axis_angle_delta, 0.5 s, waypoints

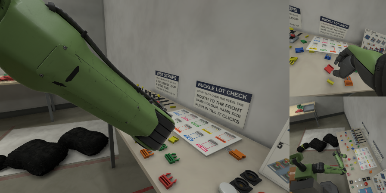R 381 -490 141, 23 -21 -95, -32 -94 13, 19, tips 15 30 125, 24 64 125, 6 64 125, -10 40 66. Base. Camera -184 -274 439, 86 -40 -32, -42 -91 1

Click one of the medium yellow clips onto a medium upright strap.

position: -0.1 -0.2 -9.7; rotation: 0.61 0.70 -0.37 19.0; gripper: 2.3; thumb: 0.0 -0.2 0.0; index: 0.0 0.2 0.0; middle: 0.0 0.2 0.0; ring: 0.0 0.0 0.0
base: 0.0 0.0 0.0
